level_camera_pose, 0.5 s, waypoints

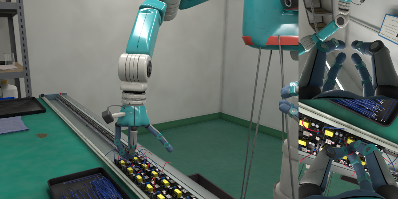R -45 284 642, -5 99 -9, -14 8 99, 0, tips 0 -3 121, 11 0 124, 0 3 121, -97 0 107. L 253 112 495, -91 -3 42, -29 76 -59, 18, tips 0 17 123, 17 0 123, 0 -15 123, -17 0 123. Camera 348, 0 22 98, 100 0 0
R489571410495599491486508599000t500500500i500500500m500500500r500500500 L563528374409497542471576441018t500500500i500500500m500500500r500500500

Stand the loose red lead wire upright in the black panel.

R489572411t500502499i497500499m500496498
